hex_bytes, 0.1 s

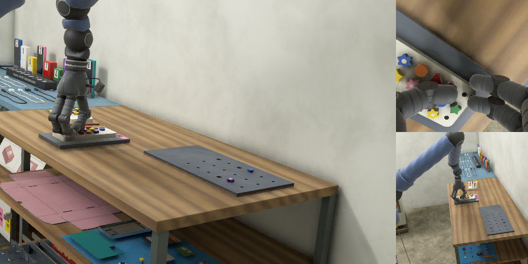R -316 398 1583, -2 100 -5, -34 -5 -94, 13, tips 0 -17 153, 15 19 160, -15 18 160. Base. Camera 429, 2 22 97, 100 -9 0

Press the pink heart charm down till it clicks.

800800800800800800DF88007F880C800800800800800800800800800
